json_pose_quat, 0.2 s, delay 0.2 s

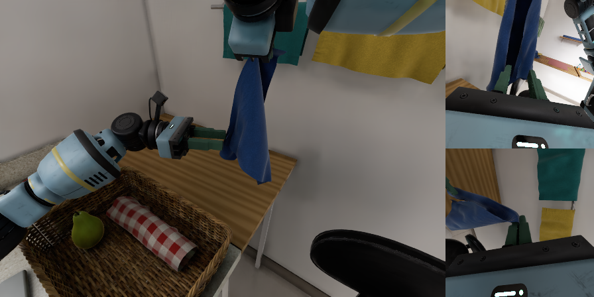R 556 5 1336, 80 -18 -57, 56 -12 82, 2. L 534 87 1156, 1 -100 0, -100 -1 0, 34. Base. Head 10 35. Camera 168 15 1392, 81 14 -57, 17 -99 0
{"right": {"position": [0.556, 0.005, 1.336], "rotation": [0.362, 0.692, 0.555, 0.287], "gripper": 0.002}, "left": {"position": [0.534, 0.087, 1.156], "rotation": [0.497, 0.503, -0.496, 0.504], "gripper": 0.034}, "base": [0.000, 0.000, 0.000], "head": [0.173, 0.610]}

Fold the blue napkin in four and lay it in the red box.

{"right": {"gripper": 0.000}, "left": {"position": [0.536, 0.069, 1.156], "rotation": [0.530, 0.467, -0.529, 0.469], "gripper": 0.028}, "head": [0.172, 0.607]}
